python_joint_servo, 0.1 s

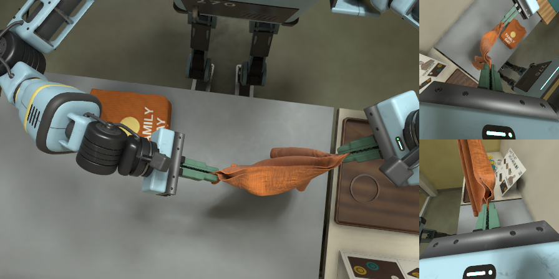R joints 98 38 -63 102 -67 55 -36, 486 -15 1226, 9 89 -46, 99 -1 17, 3. L joints 135 41 -67 85 -60 105 1, 433 186 1392, 16 -42 -89, -87 -48 7, 2. Torso joints 483. Base. Camera 509 -16 2002, -11 -1 -99, -12 99 0
right.servo_j([1.708, 0.661, -1.094, 1.781, -1.176, 0.957, -0.628])
right.gripper.move(0.003)
left.servo_j([2.352, 0.716, -1.175, 1.492, -1.048, 1.830, 0.017])
left.gripper.move(0.002)
torso.move(0.483)
base.move(0.000, 0.000, 0.000)

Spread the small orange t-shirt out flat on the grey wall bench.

right.servo_j([1.820, 0.666, -1.122, 1.784, -1.207, 1.061, -0.546])
right.gripper.move(0.005)
left.servo_j([2.316, 0.755, -1.146, 1.537, -1.065, 1.814, -0.111])
left.gripper.move(0.000)
